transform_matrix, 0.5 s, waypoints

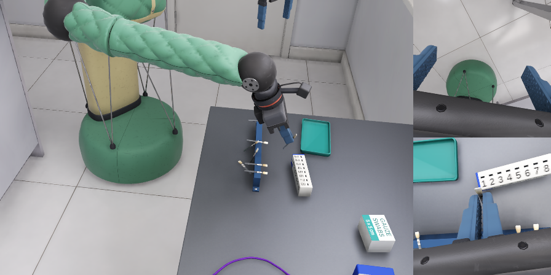R 1083 -231 96, 29 37 -88, 71 -70 -6, 5. L 769 68 213, 0 0 -100, 0 -100 0, 110. Camera 1541 -962 755, -56 55 -62, 68 73 3
right matrix: 0.639 0.712 0.292 1.083 0.611 -0.700 0.369 -0.231 0.467 -0.058 -0.882 0.096; gripper: 0.005
left matrix: 1.000 0.002 -0.002 0.769 0.002 -1.000 0.002 0.068 -0.002 -0.002 -1.000 0.213; gripper: 0.110

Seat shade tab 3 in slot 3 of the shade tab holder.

right matrix: 0.468 0.725 0.505 1.119 0.460 -0.688 0.561 -0.233 0.754 -0.030 -0.656 0.083; gripper: 0.007
left matrix: 1.000 0.002 -0.001 0.769 0.002 -1.000 0.001 0.068 -0.001 -0.001 -1.000 0.213
